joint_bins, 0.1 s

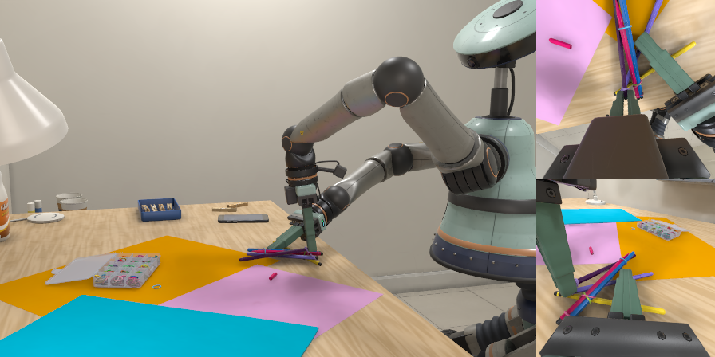R joints 82 -20 -105 60 -134 9 45, 431 365 21, 24 90 -35, 96 -26 -2, 0. L joints -19 131 5 113 130 -66 54, 345 351 41, -12 -8 -99, 56 -83 0, 7. Torso joints 130. Camera -229 1531 417, 49 -85 -17, -87 -50 0

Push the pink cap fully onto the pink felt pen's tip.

128 128 128 128 128 128 128 0 128 128 128 128 128 128 128 0 128
